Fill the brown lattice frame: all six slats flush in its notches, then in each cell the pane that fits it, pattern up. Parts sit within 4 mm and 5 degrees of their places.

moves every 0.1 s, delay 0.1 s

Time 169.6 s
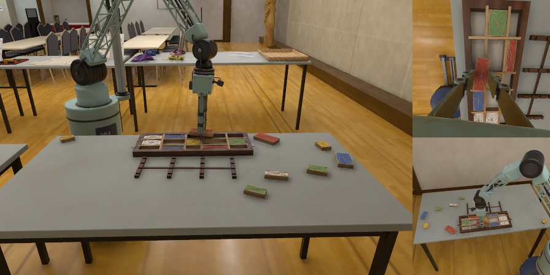C523 R498624568495600495494494400043e432453609

R528505506500492498500
R517503503500495498500
R508501501
R502501500500499499500
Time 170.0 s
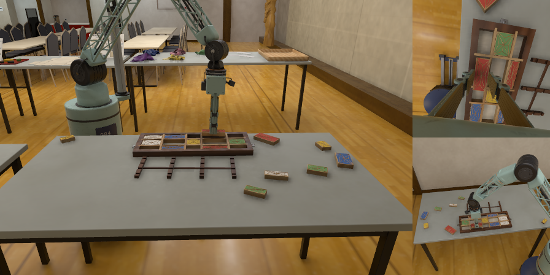C523 R507626570497600494502494400043e436456611

hold
hold
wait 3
R500501499
R500503499
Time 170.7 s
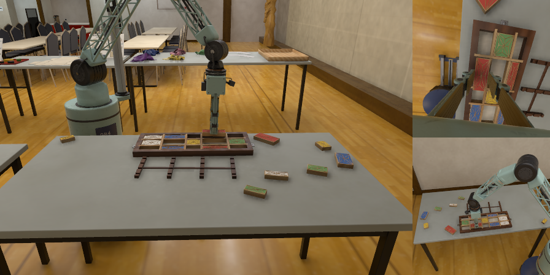C523 R507626570497600494503494400043e436456610

R499505499
R500504500
R502502501
R502502501501500499500
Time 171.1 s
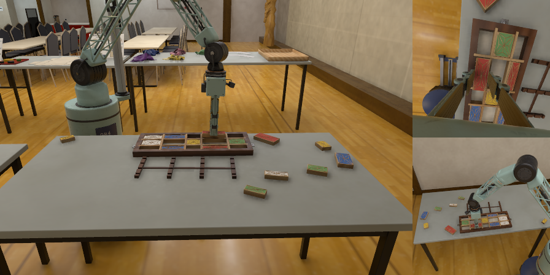C523 R507628570497600494503494400043e437457610

R500504500503500498500
R499505499504500498500
R498505498504500498500
R499504498
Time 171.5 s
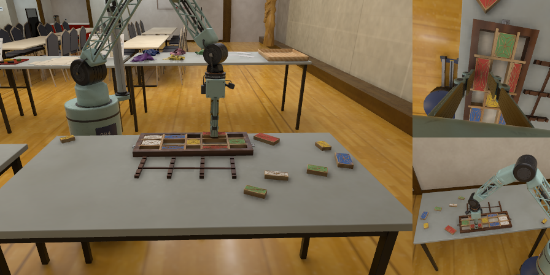C523 R507629570499600497503497400043e437457608

R500503499501500499500
R500503500500500500510
R500502500500500500509
hold
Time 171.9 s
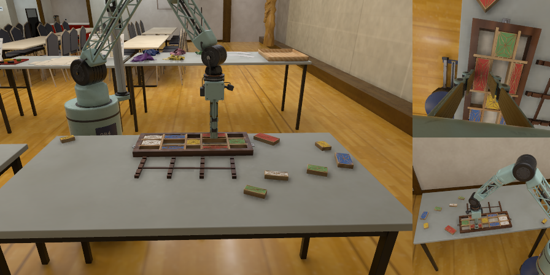C523 R507631570500600499502499400043e437458606

hold
hold
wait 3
R500496500
R502492500500501500518
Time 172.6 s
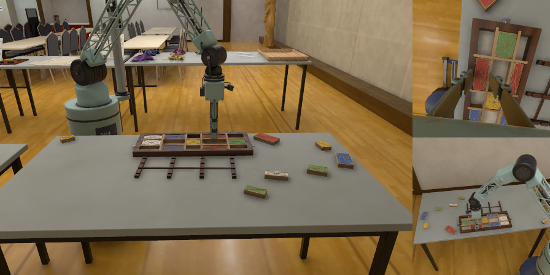C523 R507631570500600500503500400052e437458606

R512490501500504500500
R524492501500508500500
R538494501500513501500
R547496500500516500500
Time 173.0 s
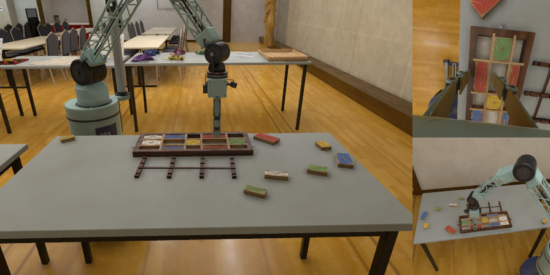C523 R514627570500600500494500400070e440460608

R551498500500517500500
R551499500500518499500
R552500500499518498500
R552501500499517498500
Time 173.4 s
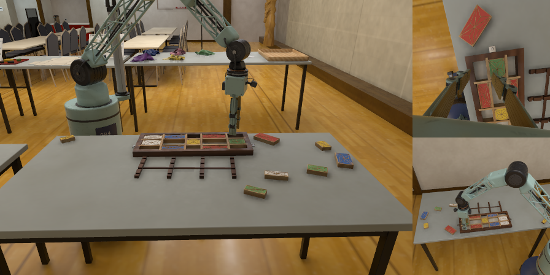C523 R537625570498600500467500406070e453472608

R552501501499517498500
R551503500500517498500
R545505500500515498500
R538507500499513498500
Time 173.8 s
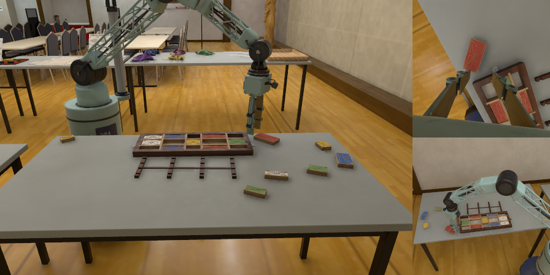C523 R558626570498600500444499417070e465487608

R527506500499509497500
R516505499499505497500
R508502499
R503501500500501498500
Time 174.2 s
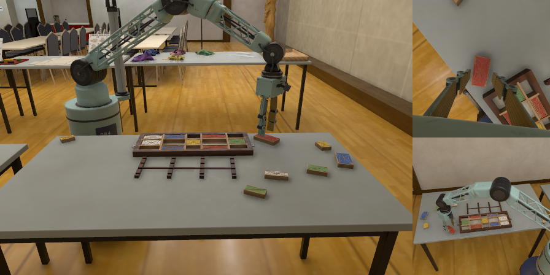C523 R569628570499600500434499424070e470493608

hold
hold
R500505500
R500510500500501500500
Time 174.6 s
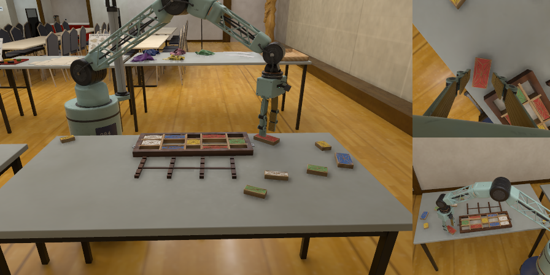C523 R569628570500600500434500425070e469493608

R500512500
R500511500
R500508500
R500506500
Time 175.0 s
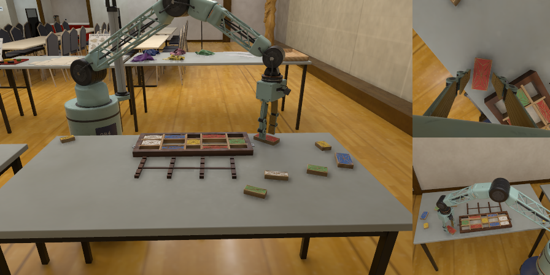C523 R569632570500600500433500425070e471495608

R500502500
hold
R500500500500500500475
hold
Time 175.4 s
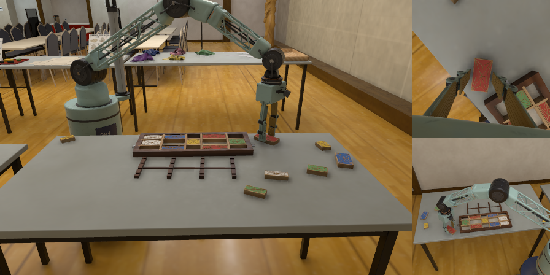C523 R569634570500600500433500425070e471496608

hold
hold
hold
hold
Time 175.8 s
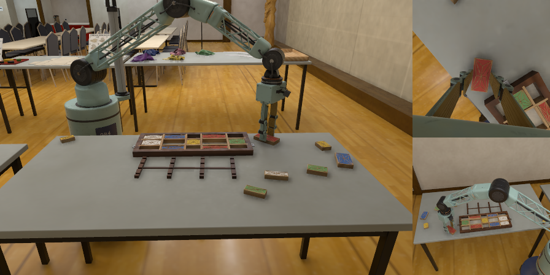C523 R569634570500600500433500425055e471496608

hold
hold
R500493500
R500486500
R500479500
